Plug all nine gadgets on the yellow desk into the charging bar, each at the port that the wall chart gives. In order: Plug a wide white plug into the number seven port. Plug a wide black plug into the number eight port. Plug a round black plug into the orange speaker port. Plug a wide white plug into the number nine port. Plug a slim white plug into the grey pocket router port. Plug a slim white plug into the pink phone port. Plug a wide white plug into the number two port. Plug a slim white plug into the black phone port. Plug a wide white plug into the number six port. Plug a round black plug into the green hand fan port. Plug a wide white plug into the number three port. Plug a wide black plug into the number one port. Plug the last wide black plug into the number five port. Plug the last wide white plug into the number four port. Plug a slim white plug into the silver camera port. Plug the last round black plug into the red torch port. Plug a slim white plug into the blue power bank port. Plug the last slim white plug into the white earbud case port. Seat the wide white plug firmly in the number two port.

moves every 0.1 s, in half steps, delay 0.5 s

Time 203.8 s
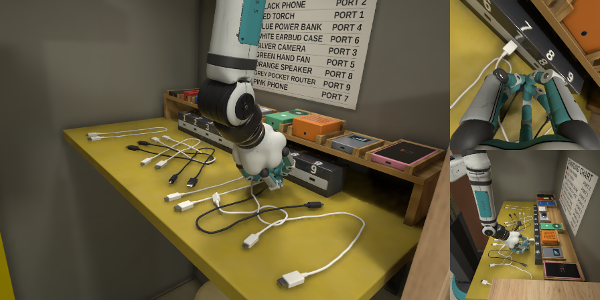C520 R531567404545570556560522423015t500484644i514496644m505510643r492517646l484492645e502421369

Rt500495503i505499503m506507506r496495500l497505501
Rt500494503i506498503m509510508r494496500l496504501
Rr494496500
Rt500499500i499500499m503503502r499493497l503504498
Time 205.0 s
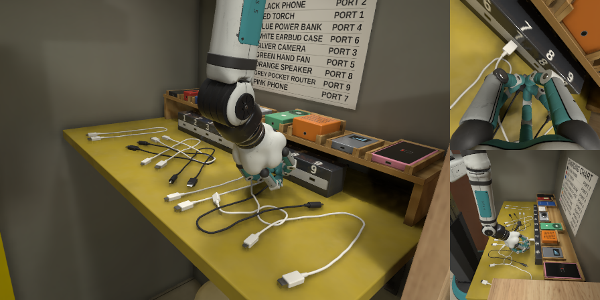C520 R531567404545570556560522423007t500489642i509497641m503506640r496516644l488491644e502421369

Rt500505498i493502496m497495497r504489494l509507495
Rt500511494i485504490m492488491r509483489l516509489
Ri486505491m492488491r508482489l516510489
Rt500505497i492503495m496494495r505485491l511509492
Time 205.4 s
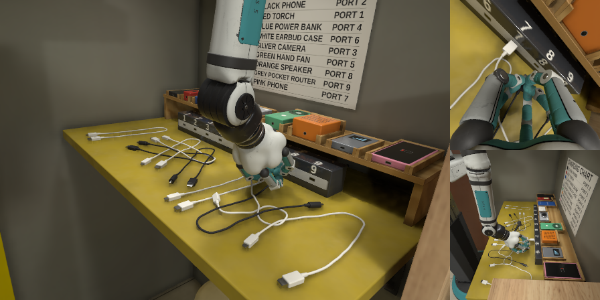C520 R531567404545570556560522423012t500485644i514496644m504508642r493517646l485492645e502421369

Rt500497501i502500501m504504503r499492497l501506499
Rt500494503i506498504m510510508r494496500l496504501
hold
hold
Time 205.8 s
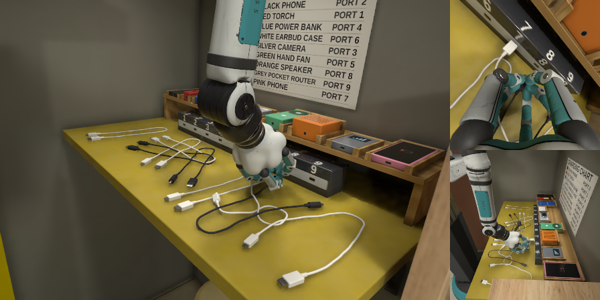C520 R531567404545570556560522423008t500489642i509496641m502506641r495517645l488491644e502421369

Rt500504498i493502496m498497498r503489495l508506495
Rt500510494i486504491m492489492r508483490l516509490
Rt500511494i485504491m491488491r508483489l518509489
Rt500507496i490504493m494491493l515510490
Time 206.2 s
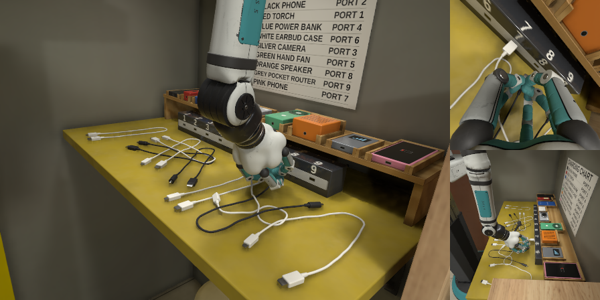C520 R531567404545570556560522423011t500485644i513496644m503507641r494517645l485492645e502421369

Rt500499501i500501500m501500500r500490496l504507497
Rt500494503i507499503m505507504r495496500l496505501
R498496498i507499503m505507505
hold
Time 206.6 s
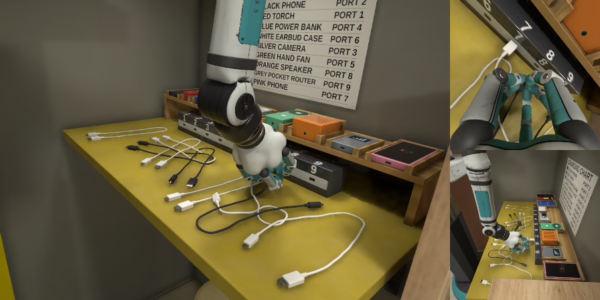C520 R531567404545570556560522423008t500488642i509496641m504507641r495516645l488491644e502421369

R496496498t500506497i492503496m496494497r505487493l510507494
Rt500518489i476507483m486480483r514475480l525512481
R498496500t500525481i467511470m481472470r520466467l535516468
Rt500517487i476508479m487481479r515469473l527516475
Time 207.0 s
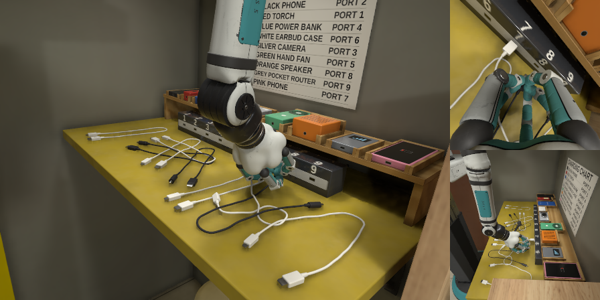C520 R531567404545570556560522423012t500486644i513496643m504508641r493517646l486492645e502421368

Rt500509493i486503489m500493496r505477485l519513484
Rt500502499i496500498m510509514r495488496l512508491
Rt500495503i505497504m515517520r486496504l503501498
Rt500486507i516494510m518521523r480504510l490497505
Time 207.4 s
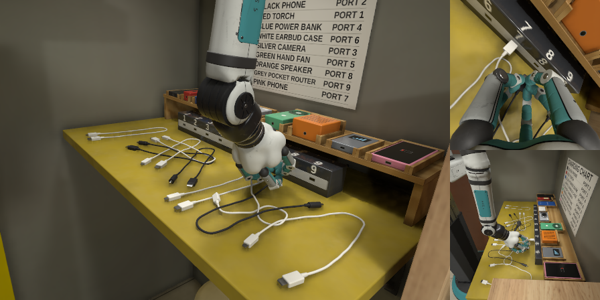C520 R531566403545570556560522423004t500490641i508498640m498503637r497517644l489492643e502421368

Rt500491505i512496508m515518520r484501508
Rt500499502i506498505r493501505
hold
Rt500503500i497500501r501498500
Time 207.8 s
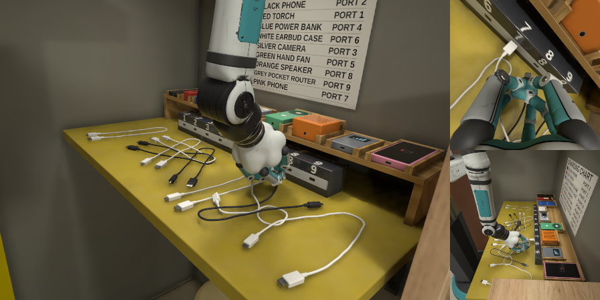C520 R531566403545570556560522423008t500492640i505501637m490491625r509512637l489498642e502421368

Rt500505497i493501496m496494495r504494495l508502496
Rt500515490i479506485m487482484r513481484l523507485
R498496498t500499501i500499501m502503501r499501501l502500501
R496492498498502502500i504500503l498499504
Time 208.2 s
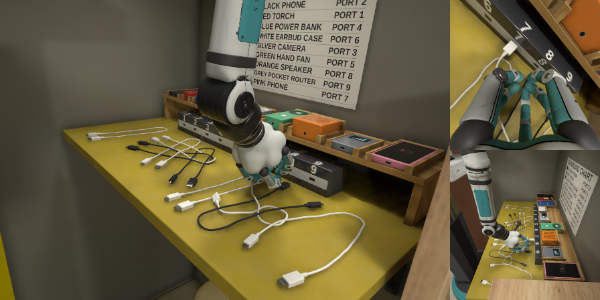C520 R531566403545570556560522423013t500483646i517497646m506509646r491513647l481495646e502421368

R494488497496502504500t500490504i509498503m508511504r495509503l492498504
R493482495494502503500
R489478493493502505500t500497500i503499500m503504500r498503500l498499500
R489478491493504505500t500496500i504499500m503504500r498503500l496499500
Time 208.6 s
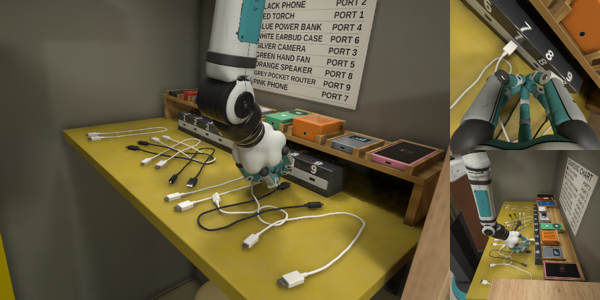C520 R531566403545570556560522423001t500491642i511496643m503504643r493507643l489496642e502421368

R489482491493504505500t500497500i502499500l498499500
R491486493496504504500t500494500i505498500m504505500r497504500l495498500
R494490495498502502500t500493500i507497500m505506500r496506500l493497500
Rl494498500
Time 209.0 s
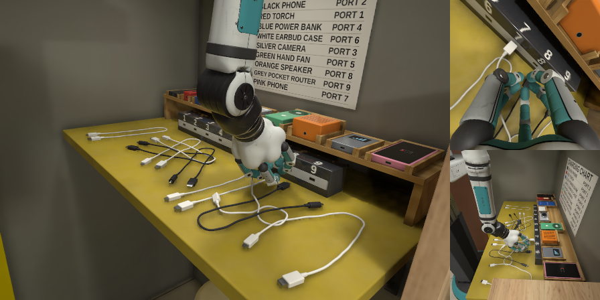C520 R530563402544573552558521422021t500481647i518495647m510514647r489515646l482495646e501415369

hold
hold
hold
R502502500t500503500i497501500m498498500r502498500l503501500
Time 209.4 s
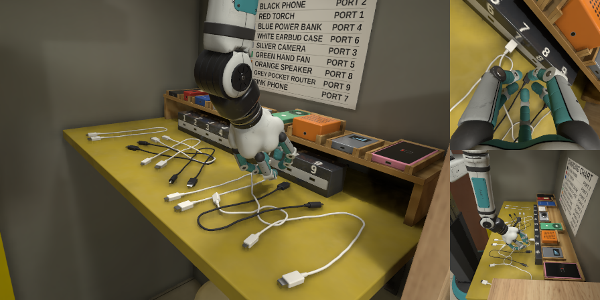C520 R528560401543576548555520419030t500477647i522493647m513518647r487518646l479493646e500410370

R508508501500502500500t500503499i496501499m497497499r502497499l504501499
R516516502t500506498i492503497m495493497r505493497l508503497
R522520502500504500500t500501500i498500500m499499500r501499500l501500500
R524522501500504500500t500501500i498500500m499499500r501499500l501501500
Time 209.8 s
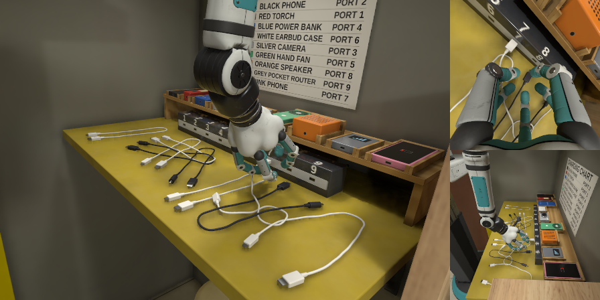C520 R528560401543576548555520419040t500472647i527491647m516522647r484522646l474491646e500410370

R522522500500504500500t500503499i495501498m497496498r503496498l504501498
R514520502t500499500i500500501m500500501r499500500l499500500
R506518501t500499501i502500501m502502501r499502501l498499501
R502512498i504499502
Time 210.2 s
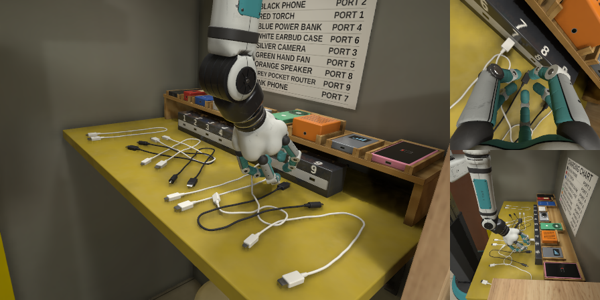C520 R531563401544577547554520418029t500477645i521493645m513518645r487518645l479493645e500414371

R498508498i500500501m500500501r499501502
R493510493t500504500i496501500m497496500r502497501l503501501
R489514489t500507500i492503500m495493500r503494501l506502501
R489514491t500510500i495502500m497496500r503493501l507504501
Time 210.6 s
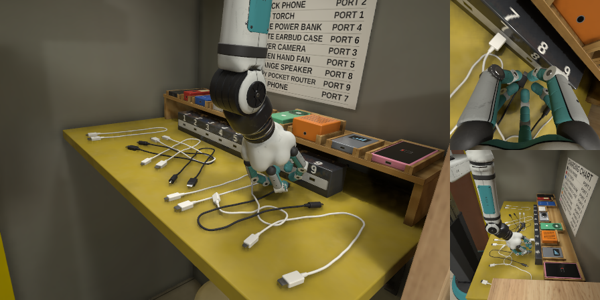C520 R535568401544577547552520417029t500476646i521493646m513518646r487518645l479493645e501419372

R493512495t500505500i495502500m497496500r499497502l501504502
Rt500505500i495502500m497496500r498497502l500504502
R496506500t500503498i495501498m497496498r497498500l499503500
R496508500t500504498i495502497m496495497r498497499l500504499
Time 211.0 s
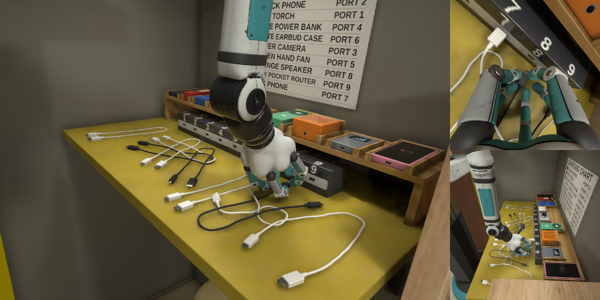C520 R535571400545576547552520417023t500479647i519494647m512516647r492515645l484491645e502421371

Rt500505498i494502497m495494496r499495499l502505499
Rt500506498i494502497m495494496r499495499l502505499
R496504500
hold
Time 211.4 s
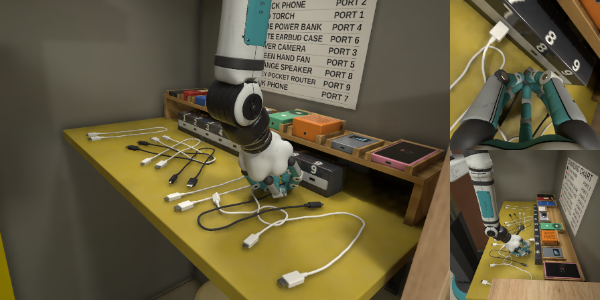C520 R534572399545576547552520417011t500486647i513496647m510512647r497510645l491493645e502422370

Rr499495498
hold
hold
R498500500
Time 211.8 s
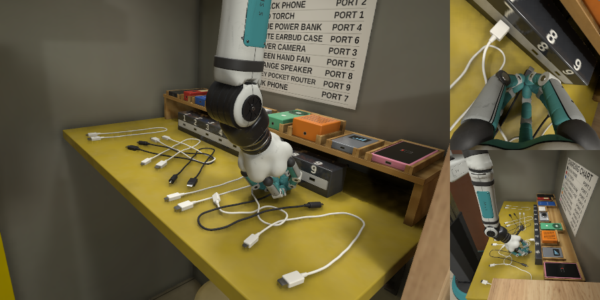C520 R534572399545576547552520417008t500487646i509497644m508510646r498509644l493494644e502422370

R498496500
R498490500
R496484500
R496484502500502500500m496495497l503504498
R496488504t500503498i498501499m497496498r500495499l502503499
R493488507500504500500t500502499i499500500m498497499r500497499l501502499
R493486511500504500500r500497499l501502499
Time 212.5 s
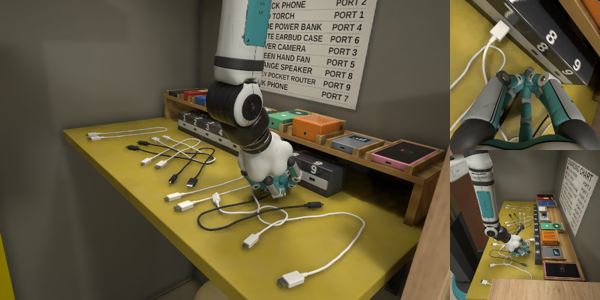C520 R534571399544577547552520417007t500488646i509497644m507510645r497509644l492495644e502421370

R492488513500504500500t500503498i498501499m497496498r501496498l503502498
R490490513500504500500t500504498i497501498m496495497r502495497l504503498
R493492511t500505497i496502497m495495496r503494496l505503497
R495494507500502500500i495502497m495494496r503493496l506503497
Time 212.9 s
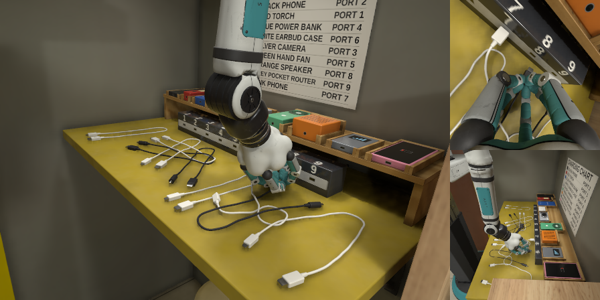C520 R533568400545577546551520416008t500487646i509497645m508510646r495510646l490495645e501419371

Rt500506497i494502497m495493495r504493496l507504496
R498498502t500500501i503499502m500500501r497501501l497500501
Rm500501500r498500500l499501500
Rt500502498i499501499m497497498r501497498l502502498
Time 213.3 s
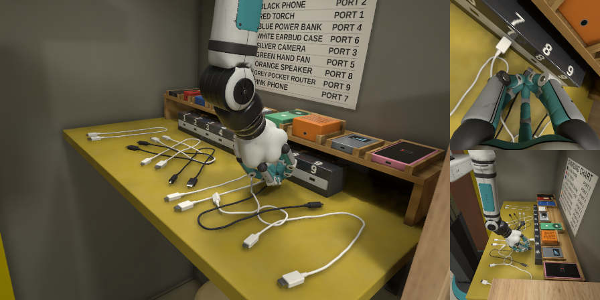C520 R532566403546577544549520415008t500488646i509497644m507510646r495510645l490495645e501416375

Rt500503500i500500501m498499500r499500501l499500501
Rt500503499i499500500m498498499r500498500l501501500
Rt500504498i497501498m497496497r502497498l503502498
Ri497501498m497496497
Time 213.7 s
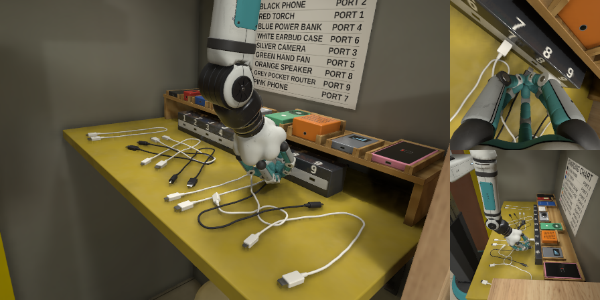C520 R531566404546577544548520415010t500487647i511496646m508510647r493510646l488495646e500416376

hold
Rm498497498
hold
R500498502498502500500
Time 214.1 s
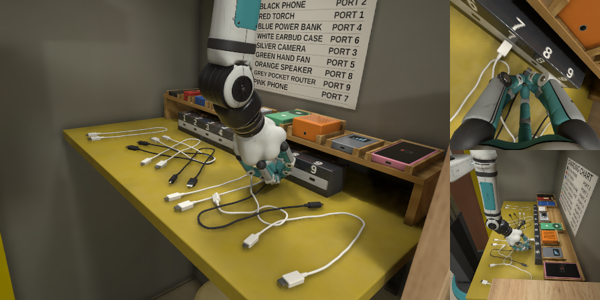C520 R531566404546577544548520415009t500488647i510497646m507510646r493510647l488496646e500416376

R502496504496504500500
R505494507496506500500
R507492509494506499500
R505494509494504499500
R505496507
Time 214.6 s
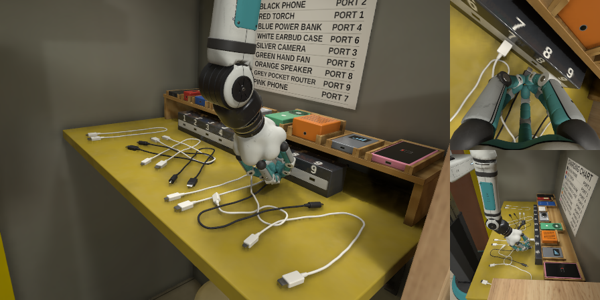C520 R531566404546577544548520414008t500488646i510497645m507510646r494510646l488496646e500416376

R506496505498502500500
R504498502
R502498502
R502498502
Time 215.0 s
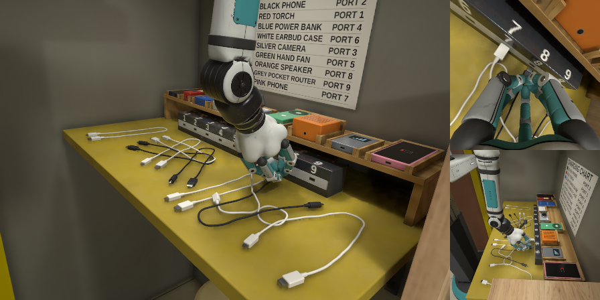C520 R533565405548579539544516412008t500488646i510497645m507510646r494510646l488496646e499414381

hold
hold
hold
R502498502
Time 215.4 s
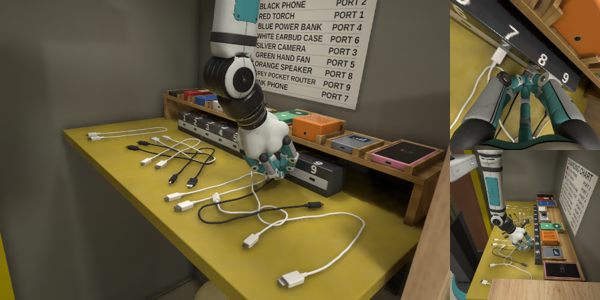C520 R534565406548579537544515411008t500488646i510497645m507510646r493510646l488496646e499414382

R504496504502502498500
R505496507504504496500
R509494509505506494500r502496498
R511494511503506494500t500503499
R513494512503506492500
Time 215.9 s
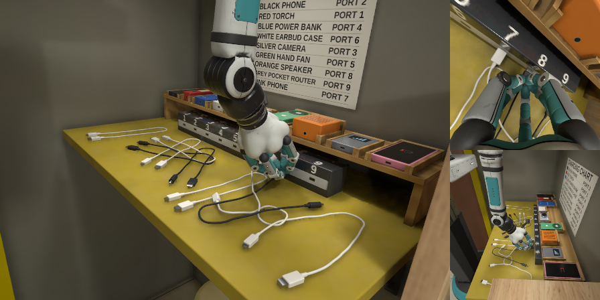C520 R534565407548579537543515411008t500488646i510497645m507510646r493511646l488496646e499414382

R513494512505504493500
R511496509
R509496507502502496500
hold
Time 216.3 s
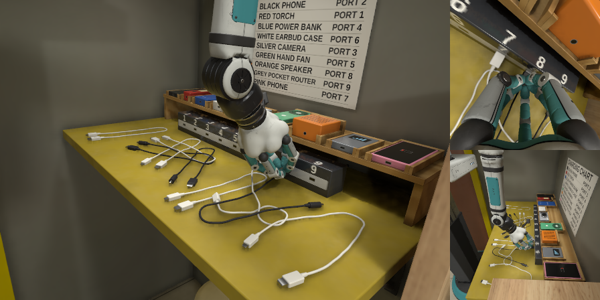C520 R535565408551578537540516410009t500489646i510497645m506510646r491511647l485497646e499414384

hold
R504496502
R500496498
R498498498t500501499i499500500m500498499r503496498l505500498
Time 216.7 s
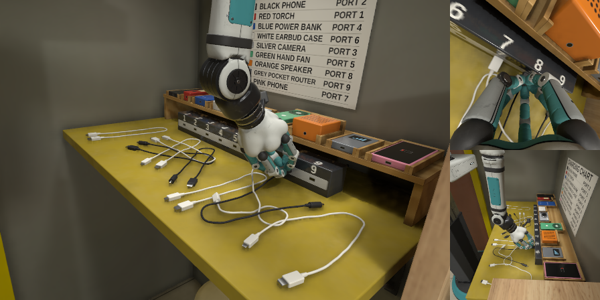C520 R535564409554576536538517409009t500489646i510497645m506510646r491512647l485497647e499415385

R498498498t500498500i502499501m501500500r501499499l502499499
R496496496t500494500i506498501m504504501r498502500l498498500
R493494493t500497500i504498501m502502501r499501500l500499500
R489492491500498500500t500495500i506498500m503504500r497503500l496498500
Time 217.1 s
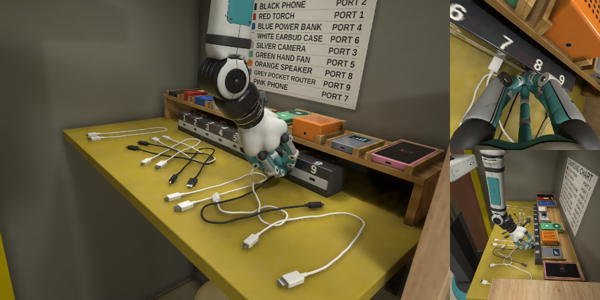C520 R535564408554575537538517409008t500489646i510497645m506510646r492511647l486497646e499415385

R485488486502498502500t500498500i503499500m501502500r498502500l498499500
R480482484502498504500t500495500i505498500m503504500r497504500l495498500
R476476481502498504500t500498500i502499500m502502500r499502500l498500500
R474468479502496502500t500495500i505498500m503504500r497504500l495499500
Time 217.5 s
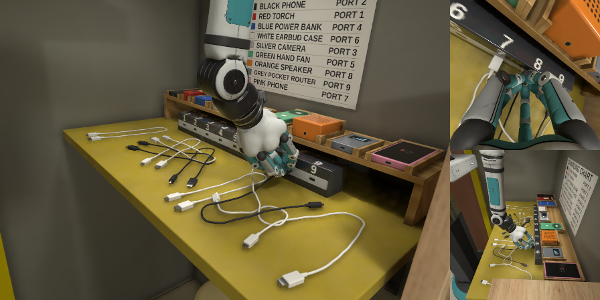C520 R534564408555575537538517409014t500485646i514496646m509512646r492512646l486495646e499415384

R477466475502496502500t500495500i505498500m503505500r497505500l495499500
R495480471502504502500
R518498466502512502500i503499501l497499501
R542506450500522500500
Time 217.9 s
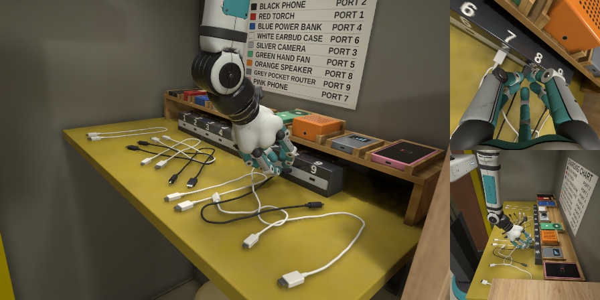C520 R531560405552576538539518410022t500481646i518494646m511515646r489515646l482494646e499410380

R556508434500530500500m501500500
R554516432500532500500
R545524443500528500500
R530526463498518500500
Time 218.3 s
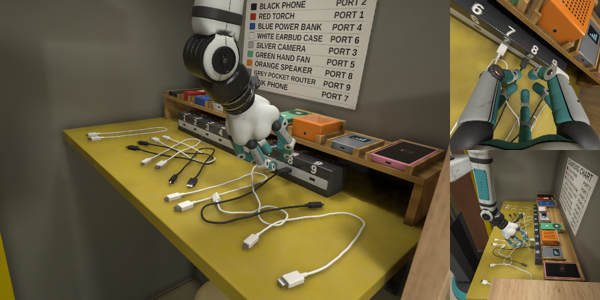C520 R530556398552576538536520409032t500476646i522492646m514520646r486519646l478493646e498406375

R517520478498510500500
R505512491
hold
hold
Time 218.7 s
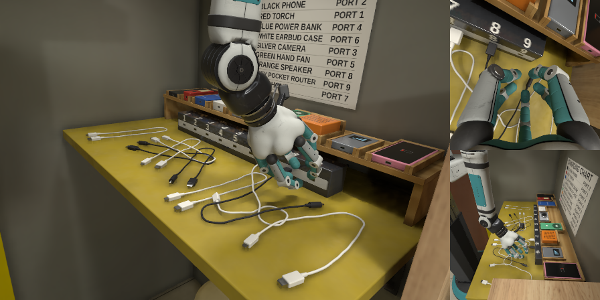C520 R542560384559576526516521403033t500476646i523492647m514520646r486520646l477493647e500410368

hold
R502502500500498500500
R506506499500494502500
R508514499497490506500
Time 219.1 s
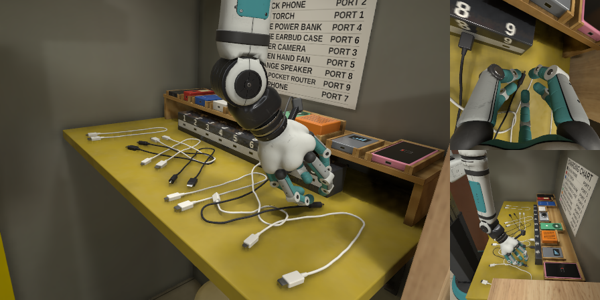C520 R544563381560577523511520403033t500476646i523492647m514520646r486520646l477493647e500414367

R510518499497488506500
R508516499498490504500
R502514498500494504500
R498512500
R498508498t500501500i498501500m499499500r500499500l502500500
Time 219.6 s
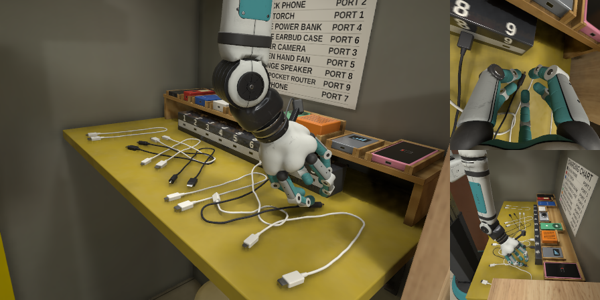C520 R545565381558578524514519403033t500476646i523492647m514520646r486520646l477493647e501415366

R492508497t500504500i495502500m497496500r502496500l505501500
R487512494t500508500i495502500m495494500r504493500l505502500
R487512494t500504500i495502499m497496500r501497500l504503500
R492510497t500504500i495502500m497496500r500496501l503503501
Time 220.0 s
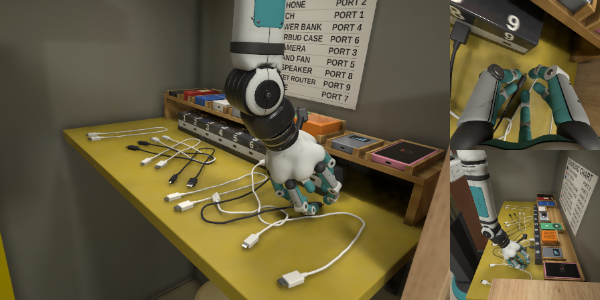C520 R547569381554580527519519404033t500476646i523492647m514520646r486520646l477493647e501418365

Rt500501500i498501499m499499499r497499501l498502501
R496506502t500504498i494502497m496495497r499496499l501503499
R496506502t500507497i491503495m494492495r501493497l504504497
R496506500t500504498i494502497m496495497r499495498l502503498
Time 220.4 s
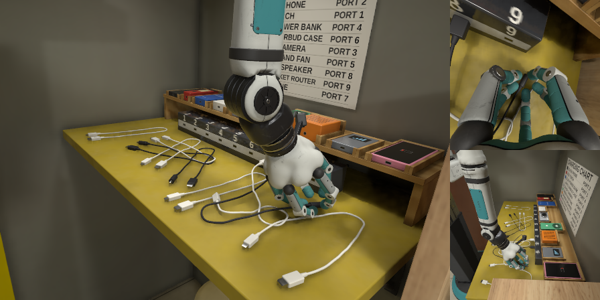C520 R546571381554580527519519404021t500481646i519494647m511516647r492515645l485492645e502419364

R496504500t500504498i495502497m496496497r500495498l503503498
Ri494502497m497497498l503503498
R496504502500500500500
hold
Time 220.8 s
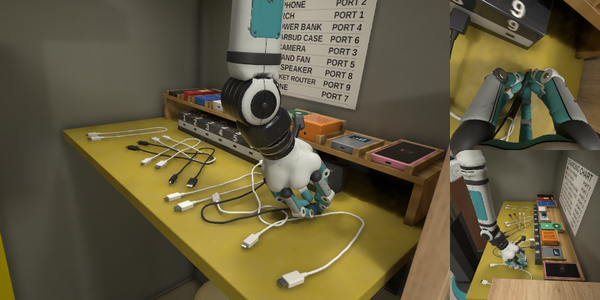C520 R545571380554580526519519404014t500484645i514496645m509512645r495512644l489494644e502420364

hold
hold
hold
hold
